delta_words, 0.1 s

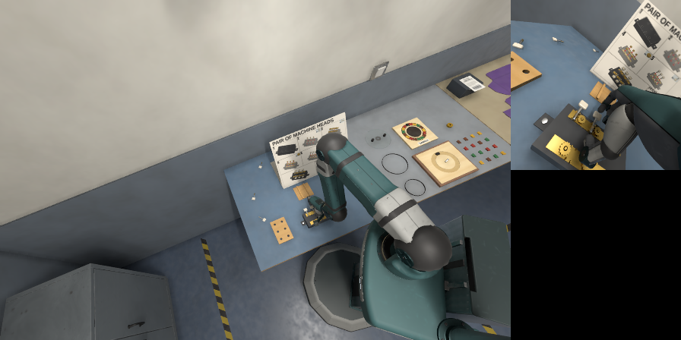R 142 1173 399, -8 99 -7, -36 3 93, 32, tips 15 14 109, 15 79 109, 6 43 74. Base. Camera 1205, -12 87 49, 99 13 0

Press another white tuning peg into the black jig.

R up 2 open 1t500500500i500500500m500500501 B500500500
